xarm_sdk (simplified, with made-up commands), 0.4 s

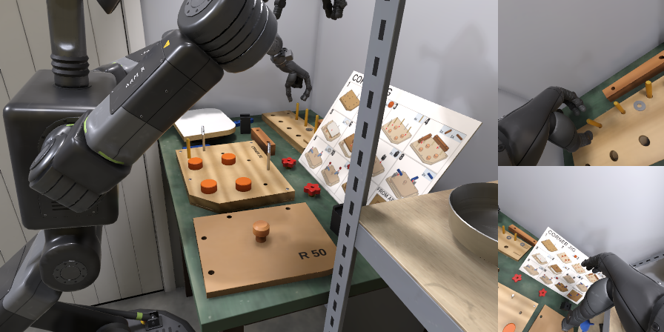R 492 -76 433, 0 0 -100, 100 0 0, 96, tips 15 -12 123, 21 106 124, 4 106 125, -13 107 122, -28 104 102. L 709 379 110, 0 0 -100, -100 -5 0, 38, tips 15 -20 124, 24 -73 125, 6 -73 125, -10 -40 66, -21 -39 59. Base. Camera 159 -761 492, 27 84 -47, 95 -30 1
right.set_servo_cartesian([492.3, -76.3, 433.1, -179.9, 0.0, 90.0])
right.set_gripper_position(850)
right.move_thumb(15.0, -12.1, 123.1)
right.move_index(21.1, 105.7, 124.2)
right.move_middle(4.0, 106.3, 125.3)
right.move_ring(-12.5, 106.7, 121.6)
right.move_little(-28.1, 104.4, 102.2)
left.set_servo_cartesian([708.7, 379.4, 109.8, 179.9, -0.1, -87.1])
left.set_gripper_position(334)
left.move_thumb(15.3, -20.5, 124.3)
left.move_index(23.7, -73.0, 124.9)
left.move_middle(6.2, -73.5, 125.2)
left.move_ring(-9.8, -39.7, 65.8)
left.move_little(-21.1, -39.0, 59.4)
base.move(0.0, 0.0, 0.0)

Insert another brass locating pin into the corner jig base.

right.set_servo_cartesian([492.0, -76.1, 433.2, -179.9, -0.1, 90.0])
right.move_thumb(14.9, -12.0, 123.1)
left.set_servo_cartesian([708.6, 378.4, 106.4, 179.9, -0.1, -87.1])
left.set_gripper_position(314)
left.move_thumb(15.4, -23.5, 124.3)
left.move_index(23.7, -71.0, 124.9)
left.move_middle(6.2, -71.0, 125.2)
left.move_ring(-9.8, -39.8, 65.7)
left.move_little(-20.9, -39.2, 59.1)
